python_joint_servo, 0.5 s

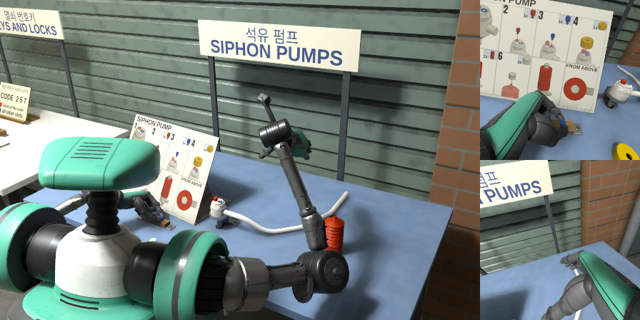R joints 76 43 -13 117 43 -105 88, 591 -251 259, 50 50 -71, 70 -71 -1, 96, tips 15 -12 123, 21 106 124, 4 106 125, -13 107 122, -28 104 102. L joints 33 59 -17 131 -118 55 -116, 511 117 27, 3 -70 -72, -100 -4 0, 1, tips 16 -36 124, 16 -59 125, 7 -44 65, -10 -40 59, -21 -40 53. Torso joints 120. Base. Camera -512 -525 786, 85 30 -44, 32 -95 -4
right.servo_j([1.322, 0.755, -0.223, 2.049, 0.752, -1.834, 1.539])
right.gripper.move(0.096)
right.move_thumb(0.015, -0.012, 0.123)
right.move_index(0.021, 0.106, 0.124)
right.move_middle(0.004, 0.106, 0.125)
right.move_ring(-0.013, 0.107, 0.122)
right.move_little(-0.028, 0.104, 0.102)
left.servo_j([0.583, 1.027, -0.305, 2.287, -2.065, 0.960, -2.016])
left.gripper.move(0.001)
left.move_thumb(0.016, -0.036, 0.124)
left.move_index(0.016, -0.059, 0.125)
left.move_middle(0.007, -0.044, 0.065)
left.move_ring(-0.010, -0.040, 0.059)
left.move_little(-0.021, -0.040, 0.053)
torso.move(0.120)
base.move(0.000, 0.000, 0.000)

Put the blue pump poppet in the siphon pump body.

right.servo_j([1.321, 0.755, -0.222, 2.049, 0.752, -1.834, 1.538])
left.servo_j([0.711, 1.000, -0.323, 2.295, -2.032, 1.062, -1.970])
left.move_thumb(0.016, -0.039, 0.124)
left.move_index(0.017, -0.055, 0.124)
left.move_middle(0.007, -0.044, 0.066)
left.move_ring(-0.011, -0.042, 0.058)
left.move_little(-0.021, -0.041, 0.053)
